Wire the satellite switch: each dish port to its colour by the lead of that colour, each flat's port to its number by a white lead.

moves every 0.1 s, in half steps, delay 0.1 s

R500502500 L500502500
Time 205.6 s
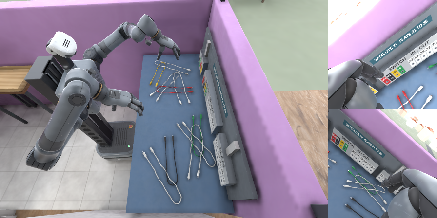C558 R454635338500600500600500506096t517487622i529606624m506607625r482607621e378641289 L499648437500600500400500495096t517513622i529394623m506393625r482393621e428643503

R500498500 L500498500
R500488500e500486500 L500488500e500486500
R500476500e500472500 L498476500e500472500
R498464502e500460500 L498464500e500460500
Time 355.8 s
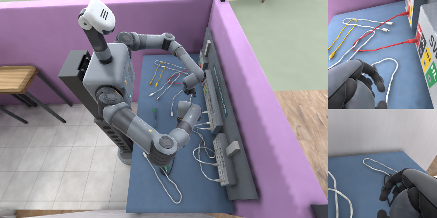C558 R521718333535591477432508427006t518530607i525562608m506544575r487541567e494633294 L541715418538590481536466413006t517469608i525438609m506456575r487459567e497651482

R475518613500548500500e545522588 L472494605514520501500
R473520611500548500500e533528583 L473496601513520498500
R476522609502548500500e524536580 L473496601511520498500
R476524609502548498500 L473494603513520496500
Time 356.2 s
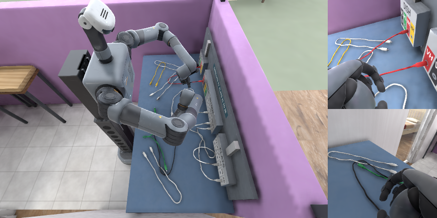C558 R514721357524591466411507456006t518530607i525562608m506544575r487541567e504639314 L535713441536592484522474406006t517469608i525438609m506456575r487459567e486643499

R476524609502548498500 L473496603513520496500
R476526607502550500500 L475496601511520496500
R478528608502550498500 L477496602511520496500
R478534606502550498500 L477496602511520494500
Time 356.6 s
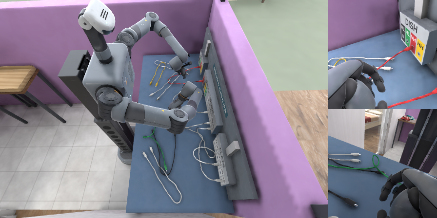C558 R508726380510591459401507491006t518530607i525562608m506544575r487541567e506649330 L530712463537592486506482402006t517469608i525438609m506456575r487459567e470632512

R479538600502548498500 L478498598511520494500
R484540576502536498500 L481498582509516496500
R491538547502520498500 L485500558507510497500
R498526522 L493500529
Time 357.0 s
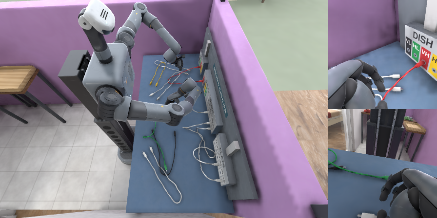C558 R502732401496591458403506524006t517530607i525562608m506544575r487541567e504658343 L525711484538591487491490401006t517469608i525438609m506456575r487459567e452621518

hold
L502502498500500500500
hold
hold
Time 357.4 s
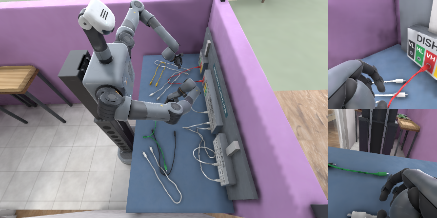C558 R502735404495591459404507527006t517530607i525562608m506544575r487541567e503660346 L525711487539591488489491401006t517469608i525438609m506456575r487459567e449619519

R501518486
R499534473
R499546473 L500500498
R499550482
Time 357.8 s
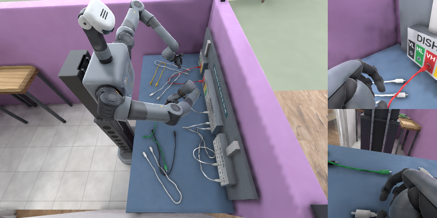C558 R502738401495591459404507527006t517530607i525562608m506544575r487541567e502661344 L525711488539591488489491401006t517469608i525438609m506456575r487459567e449619519

R499540492
R500524500
R500512500
hold
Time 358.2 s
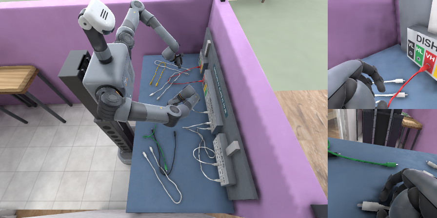C558 R502746399495591459404507527006t518530607i525562608m506544575r487541567e500664344 L525711487539591488489491401006t517469608i525438609m506456575r487459567e449619519

hold
Rt499500501
hold
Rt499501501i500498500
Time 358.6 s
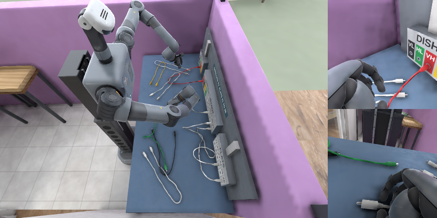C558 R502746399495591459404507527006t518530607i525562608m506544575r487541567e500665344 L525711487539591488489491401006t517469608i525438609m506456575r487459567e449619519

Rt499504501i499496501
hold
Ri500495500
Rt499502501i499495500
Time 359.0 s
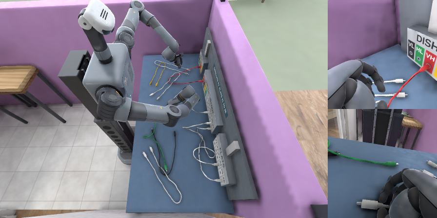C558 R502746399495591459404507527001t518533607i525559609m506544575r487541567e500664344 L525711487539591488489491401006t517469608i525438609m506456575r487459567e449619519

Rt499502501i499495500
Rt499503501i499495500
Rt500499500i500499499
R498506500t500505498i499494496m500500498r500500499
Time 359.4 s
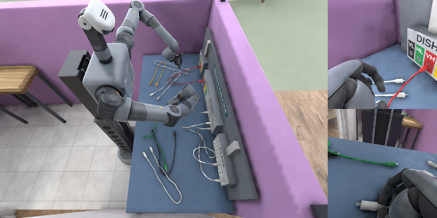C558 R502746399495591459404507527000t518534608i524553610m506544575r487541567e500664344 L525711487539591488489491401006t517469608i525438609m506456575r487459567e449619519

Rt501511495i499489493m500500497r500500497
R498502500t502515493i499485490m500500497
R498486500m500500497r500500497
R501464496t502513494i499488492m500500497r500500497
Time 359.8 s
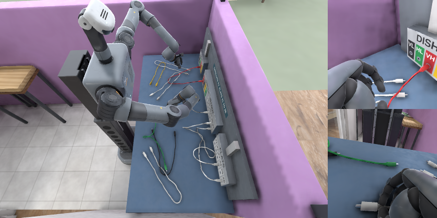C558 R502746399495591459404507527000t518535607i524552608m506544572r487541564e500664344 L525711487539591488489491401006t517469608i525438609m506456575r487459567e449619519

R509442471500494498500t501509497i499492495m500500497r500500497
R519430442499486496500t501507498i500494497m500500497r500500497
R526436417495476495500t501508497i500493496m500500497r500500497
R528452405493470495500t501510496i499491494m500500497
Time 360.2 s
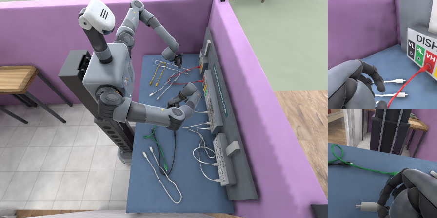C558 R505733391500591459402509520000t517535607i524552609m506544568r487541560e504657336 L525711488539591488489491401006t517469608i525438609m506456575r487459567e449619519

R531466400489468492500t502511495i499489493m500500497r500501498
R533474398486466489500t502513494i499488492m500500497
R533478396484466487500t502514493i499486491m500501498r500501499
R534482394486466487500t503515492i499485490r500501499
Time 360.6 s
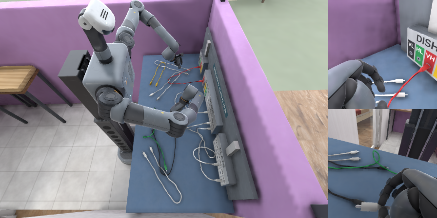C558 R512726369518587454402517495000t517536607i524552609m506544564r487542558e506646323 L525711487539591488489491401006t517469608i525438609m506456575r487459567e449619519

R534486392488466488500m500501499r500501499
R536488393492466488500t503516492
R536492395498466491500
R536494393503464494500
